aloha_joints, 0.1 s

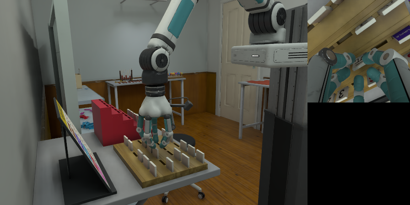R joints -31 55 91 0 34 9, 553 295 49, 0 0 -100, 93 37 0, 29, tips 0 -22 147, 22 -7 147, 13 18 146, -13 19 146, -22 -7 146. Torso joints 879. Camera 596 967 324, -5 -98 -22, -100 6 -3
[-0.538, 0.960, 1.581, -0.002, 0.598, 0.166, 0.18, 0.000, -0.022, 0.147, 0.022, -0.007, 0.147, 0.013, 0.018, 0.146, -0.013, 0.019, 0.146, -0.022, -0.007, 0.146, 0.879]

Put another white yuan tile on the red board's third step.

[-0.538, 0.977, 1.573, -0.002, 0.590, 0.165, 0.19, 0.000, -0.022, 0.146, 0.023, -0.007, 0.147, 0.013, 0.018, 0.146, -0.013, 0.019, 0.146, -0.022, -0.007, 0.146, 0.879]
